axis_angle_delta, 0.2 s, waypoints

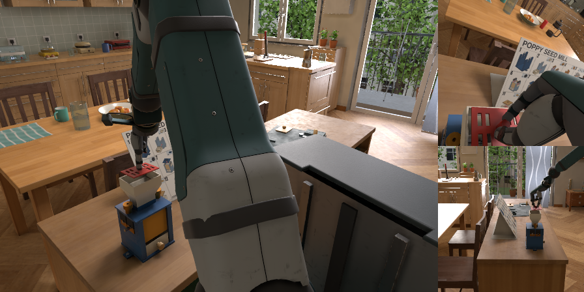R -33 -599 1084, 14 4 -99, -36 -93 -9, 3, tips 16 33 124, 16 57 125, 7 45 62. Base. Camera 190 140 1474, -50 -76 -42, -84 54 1

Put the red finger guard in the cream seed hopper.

position: 0.3 0.0 -0.5; rotation: 0.19 -0.95 0.26 0.2; gripper: 0.0; thumb: 0.1 0.9 -0.2; index: 0.2 -1.0 -0.3; middle: 0.0 0.0 0.0
base: -0.1 0.0 0.0
